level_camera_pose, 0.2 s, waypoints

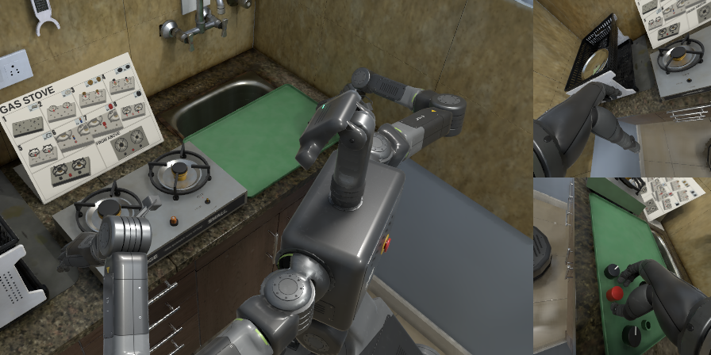R 264 1179 1332, 0 100 0, -99 0 -15, 42, tips 15 18 124, 23 75 126, 6 75 125, -10 40 66, -21 39 60. L -279 928 606, 0 100 0, 89 0 -45, 96, tips 15 12 123, 21 -106 124, 4 -106 125, -13 -107 122, -28 -104 102. Base. Camera 2039, 4 72 69, 100 -6 0
R566795583500600500401500485042t500500500i500500500m500500500r500500500l500500500 L430732402500600500589500455096t500500500i500500500m500500500r500500500l500500500 B500500500

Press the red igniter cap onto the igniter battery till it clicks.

R566797583500600500401500485042t500501500
